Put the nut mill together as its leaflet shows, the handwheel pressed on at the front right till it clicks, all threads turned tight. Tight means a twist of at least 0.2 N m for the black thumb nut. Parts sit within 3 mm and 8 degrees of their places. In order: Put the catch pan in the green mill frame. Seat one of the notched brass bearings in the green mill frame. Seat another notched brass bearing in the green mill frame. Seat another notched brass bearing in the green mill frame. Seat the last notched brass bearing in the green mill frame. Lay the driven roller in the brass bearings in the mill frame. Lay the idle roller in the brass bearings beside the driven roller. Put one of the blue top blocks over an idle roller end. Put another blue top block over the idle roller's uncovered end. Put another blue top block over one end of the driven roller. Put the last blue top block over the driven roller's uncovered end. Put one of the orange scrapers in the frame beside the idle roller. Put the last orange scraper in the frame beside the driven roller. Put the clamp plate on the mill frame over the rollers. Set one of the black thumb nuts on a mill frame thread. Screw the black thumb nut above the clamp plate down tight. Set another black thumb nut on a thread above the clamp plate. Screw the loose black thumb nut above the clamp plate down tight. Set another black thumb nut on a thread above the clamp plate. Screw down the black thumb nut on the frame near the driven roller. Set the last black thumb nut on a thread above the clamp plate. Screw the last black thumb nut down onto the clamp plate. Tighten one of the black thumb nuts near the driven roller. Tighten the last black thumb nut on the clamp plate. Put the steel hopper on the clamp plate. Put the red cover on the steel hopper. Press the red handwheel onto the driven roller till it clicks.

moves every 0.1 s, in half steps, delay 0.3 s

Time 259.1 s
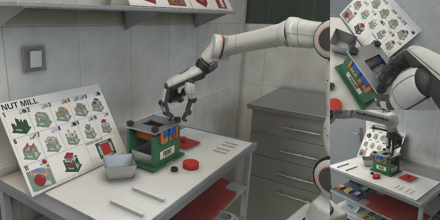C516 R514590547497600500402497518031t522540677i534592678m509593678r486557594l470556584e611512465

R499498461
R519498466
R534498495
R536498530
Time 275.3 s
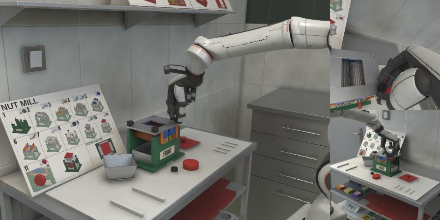C516 R514591547498600504468496595027t521543676i534590677m508591678r486560582l469559574e615511456

Rr500498505l500500504
Rr500500503l501500502
R502496501500490500500r500500503l501500502
R502494501500478500500r500500503l501500502
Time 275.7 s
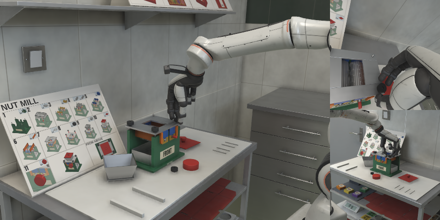C516 R514591546498600504468496595032t521540677i534593678m509592678r486556589l469556581e615511456

R504494499499464502500l500500502
R504496499499454502500r500501502
R504498501500452500500l500499501
R502498501500454500500
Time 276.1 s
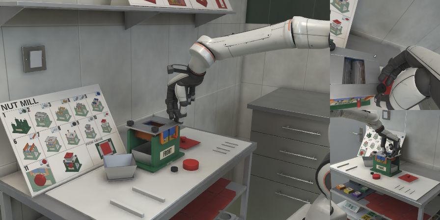C516 R514590546498600503454496589031t521540677i533592678m508592678r486556593l470556584e616510456

R502498501499454502500
R504498501499456504500l501500500
R504498501499456502500
R504498501499454502500
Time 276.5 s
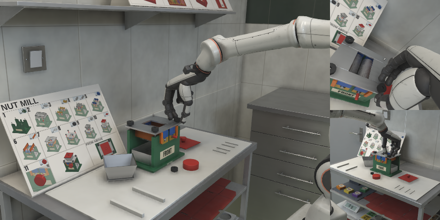C516 R514590546498600502426497567031t521540677i533592678m508592678r486557594l469555585e617510456

R502498501499452502500
R501498503499448502500
R502500501497442501500
R502500501497438501500
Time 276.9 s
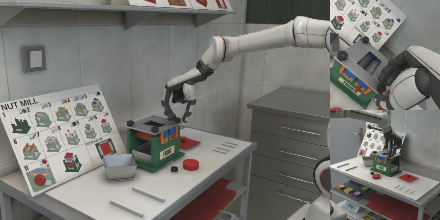C516 R514590547497600502408496538031t521540677i533592678m508592678r486557594l470556585e615511459

R501500503497432501500
R501500503498426499500
R501500503496426499500
R500500500496434499500
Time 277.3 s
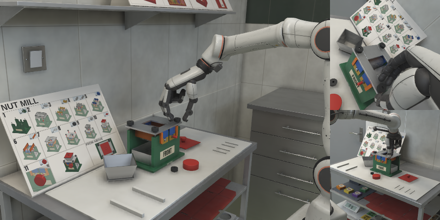C516 R514590547496600501400496492031t521540677i533592678m508593678r486557594l470556585e608513470

R502500501496448499500
R503500499496466499500
R501498498496484499500
R501498498
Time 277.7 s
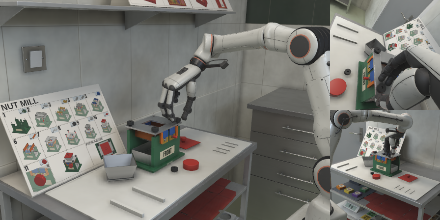C516 R514590547496600499416496447031t521540677i533592678m508593678r486557594l470556585e599519485

hold
hold
R502502501t500505500i500496500m500497500
R500506500t500506500i500494500m500496500
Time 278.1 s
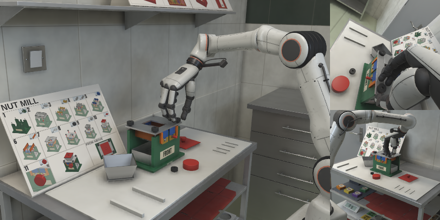C516 R514590547496600497420495441031t521540677i533592678m508593678r486557594l470556585e597521487

Rt500506500m500496500
R503502499500502500500t500505500i500494500m500495500
R504500499500514500500t500505500i500494500m500495500
R503502499500528500500t500500499i500494499
R503502499502534501500t501507498m500497499
